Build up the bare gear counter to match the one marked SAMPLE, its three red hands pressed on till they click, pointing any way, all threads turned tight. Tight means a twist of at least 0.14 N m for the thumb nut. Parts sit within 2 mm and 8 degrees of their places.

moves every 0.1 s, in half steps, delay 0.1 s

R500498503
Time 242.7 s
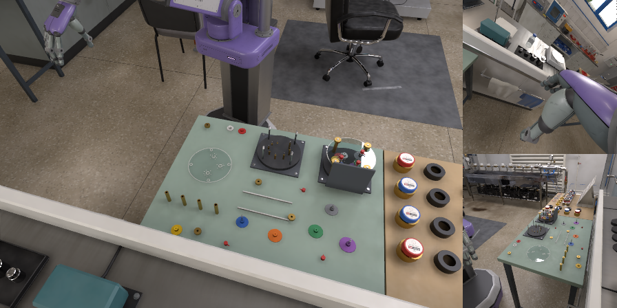C550 R374622455500600500446500416093t515490622i521603619m504605623r487605619l472601598e400584497

R500494503
R500482503e500484500
R500466503e500468500
R500452503e500454500
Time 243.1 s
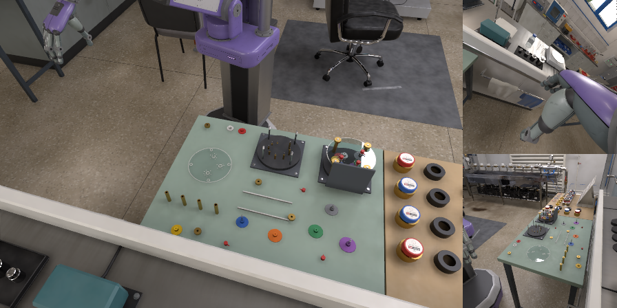C550 R374620455500600500446500416093t515490622i521603619m504605623r487605619l472601598e400583497

R500444503e501446498
R500446503e500448500
R500448503e500450500
R499450502e498452499
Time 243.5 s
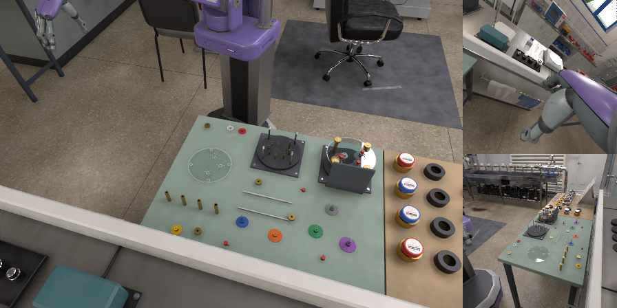C550 R374610455500600500446500416093t515490622i521603619m504605623r487605619l472601598e400573497

R499450502e501450498
R500450503e500452500
R500448503e501450498
R500452503e500454500
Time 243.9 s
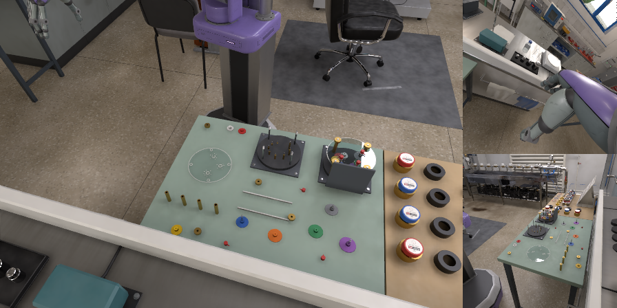C550 R374600455500600500446500416093t515490622i521603619m504605623r487605619l472601598e400563497

R500464503e501464498
hold
hold
hold
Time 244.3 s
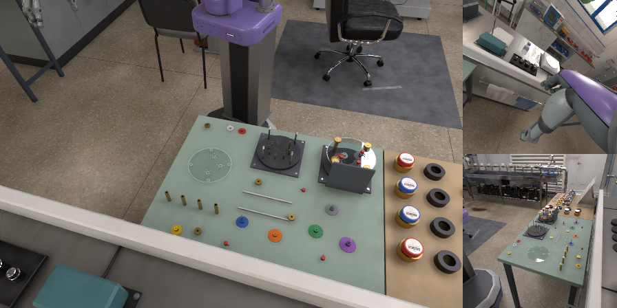C550 R374595455500600500446500416093t515490622i521603619m504605623r487605619l472601598e400556498

hold
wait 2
Ri499500500m500497500
Ri498500500m500484501r500487503l500496502
Ri496500500m500453490r500461499l501477507
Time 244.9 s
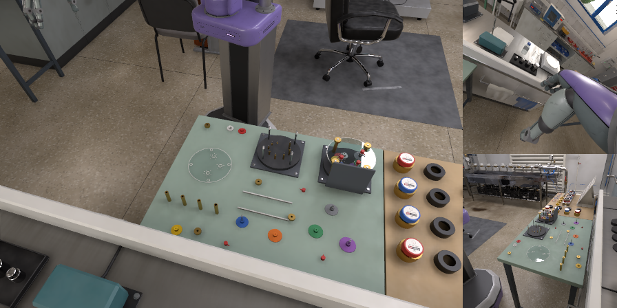C550 R374595455500600500446500416093t515490622i521603619m504603623r487605620l472601598e400556498

Ri495500500m501443474r502436478l506450499
Rm503451465r503443462l509442479
Rm502475473r503466461l508455468
Rr501488476l505479474
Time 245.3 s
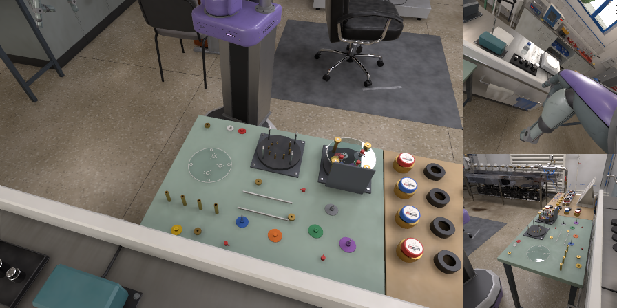C550 R374595455500600500446500416068t515490622i516603619m505542596r490538595l478545593e400556498

Rm500497495r501497490l502494489
R500496503t500501500i500499500r501499496l502498494
R500488503t500505500i500496501l502499496
R500478503t500508500i500493502
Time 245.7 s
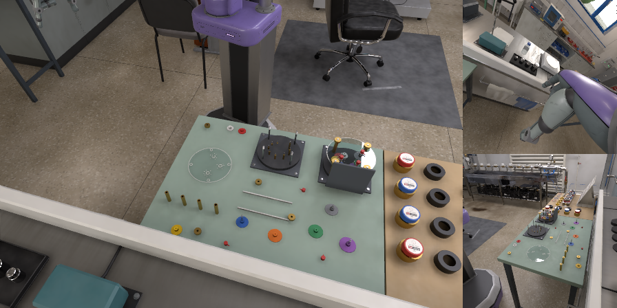C550 R374594455500600500446500416064t515491622i516602619m506536587r491532579l481533573e400556498

R503480503t500510500i500491503
R509488502t500510499i500491502
R534496503500504500500t500510494i499490495
R567498506500508503500t500511488i500489489
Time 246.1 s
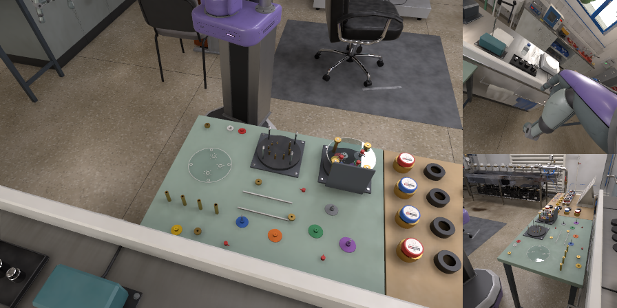C550 R375592455500600500445500416047t515502622i516592622m506536587r492532578l481532571e401554497

R603498507502512504500t500510487i501489484
R624498508502514504500t501510490i502490488
R635498510503514503500t501509493i501490493
R638498509505514504500t501510495i501490498
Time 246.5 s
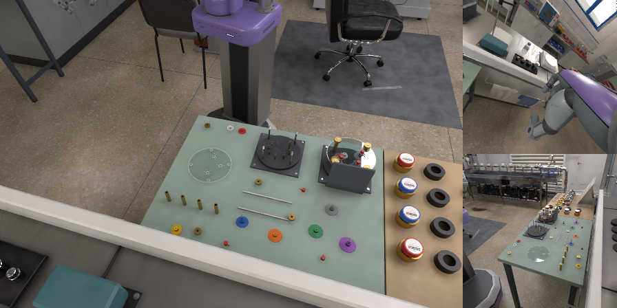C550 R396591456497600501438499421026t516516608i516578606m506536587r492532578l481532571e419555498

R638498509505516504500t501510497i501490499
R638498509503516503500t501511499i501490500
R637504508504514501500t501510500i501495500
R637514508504514501500i501495500
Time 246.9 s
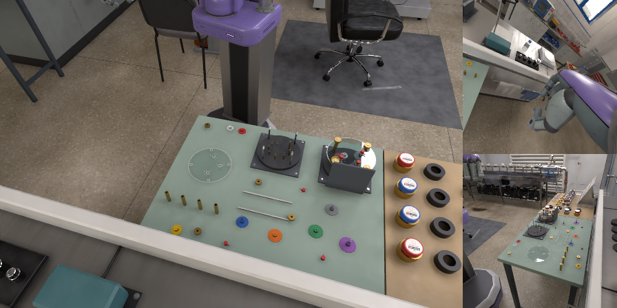C550 R424592458495600503430499428008t517528604i518566605m506536587r492532578l481532571e446556499

R637538508506514502500t500498499i501496498m500500499l501500499
R637564508506516502500t500494500i500499500m500501500l501500500
R637588508504516501500t500497500i500499500
R637602508506516500500t500503500
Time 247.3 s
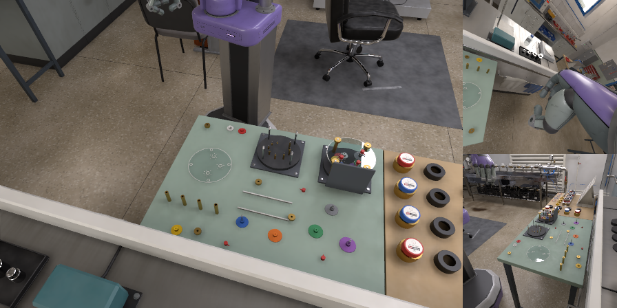C550 R451601459492599507423499436006t517528604i519563604m506536587r492532578l482532570e471562498

R631606508506514500500
R621608508506512500500t500503499i500497499
R591608505503510500500t501508496i502491495m500498497r500499497l501500498
R560608505503506500500t500502500i499500500m500499500r499500500l500501500
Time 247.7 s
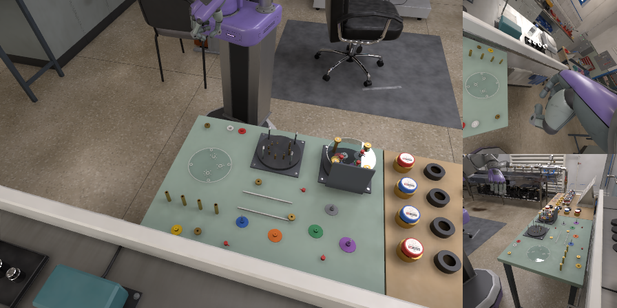C550 R476622461492599511417499444002t518532604i519561604m506537587r492532578l482532571e495580497

R527608502t500500501i499503501
R510606501m500501501r500500501
R500606500l501500501
R499606502
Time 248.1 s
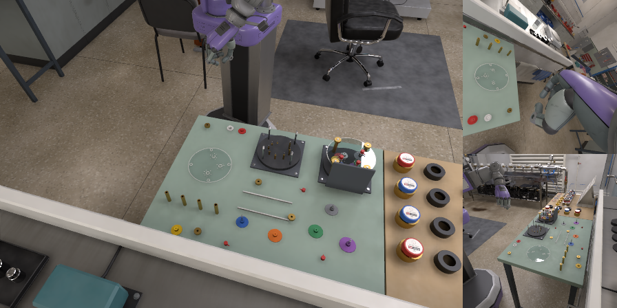C550 R482644461492599512416499445000t518534604i518562604m506536587r491532578l481533570e502598498

R497606503
R497606503
R499606502
R499604502
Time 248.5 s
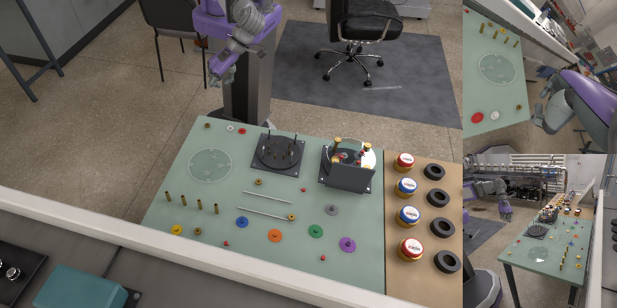C550 R482666461492599512416500445001t518533604i518562604m506536586r492531579l482532571e501616498

R499600502
R499592502
R499568502
R499544502
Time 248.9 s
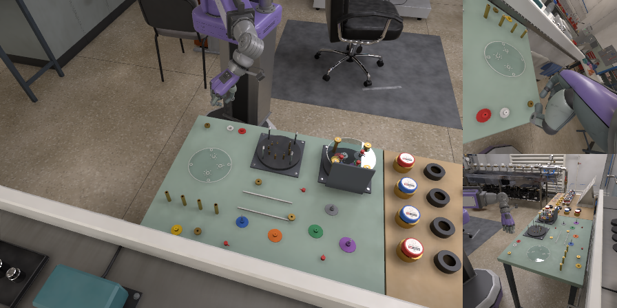C550 R482686461492599512416500445001t518533604i518562604m506536586r492531579l482532571e501632498

R499520502
hold
hold
hold
hold
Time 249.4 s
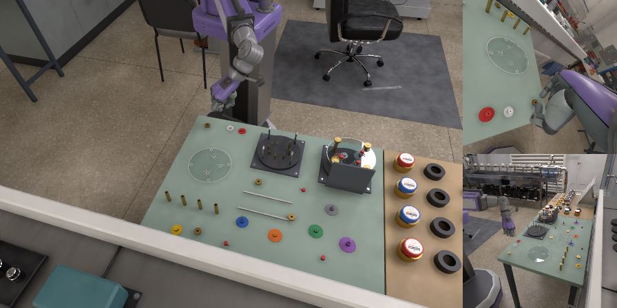C550 R482690461492599512416500445001t518533604i518562604m506536586r492531579l482532571e501637498

hold
R497498503
R497496503
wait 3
R507506501500494500500
R514518502500486500500
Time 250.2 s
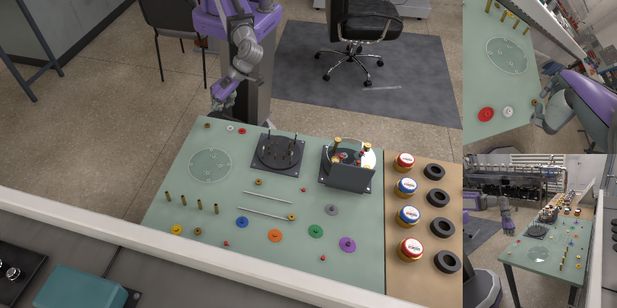C550 R482690461492599512416500445001t518533604i518562604m506536586r492531579l482532571e501637498

R521540500500478500500
R521558500500476500500
R514568502498482499500
R506566502
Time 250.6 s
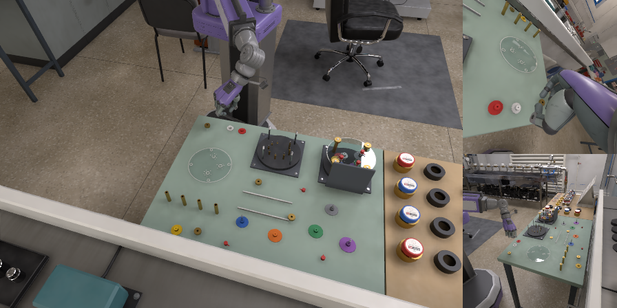C550 R485697461490599511424500435001t518533604i518562604m506536586r492531579l482532571e503642501

R500550503
R499530502
R499512502
hold
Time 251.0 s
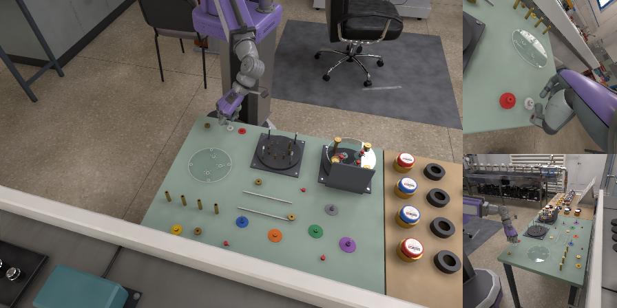C550 R486708461490599510426500433001t518533604i518562604m506536586r492531579l482532571e503651502

R499498502
hold
hold
R499506502
R499514502
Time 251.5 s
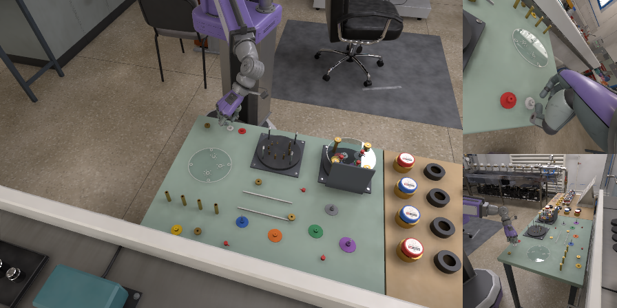C550 R486708461491599510426500433001t518533604i518562604m506536586r492531579l482532571e503651502

R499520502
R497522503
R499522502
R499518502
